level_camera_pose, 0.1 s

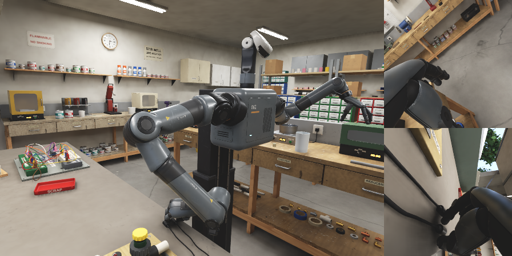R -59 484 771, -27 71 64, -96 -22 -16, 9, tips 17 29 124, 25 64 125, 6 44 75, -13 40 67. L 894 145 1196, 0 100 0, -68 0 73, 96, tips 17 13 122, 29 -106 123, 6 -107 125, -18 -107 121. Base. Camera 503, 0 17 99, 100 -2 0
R485621443473571564404478484009t500500500i500500500m500500500r500500500 L723536549500600500432500573096t500500500i500500500m500500500r500500500 B500500500

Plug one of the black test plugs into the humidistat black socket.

R485622442473571564404478484006t501504500i500496500
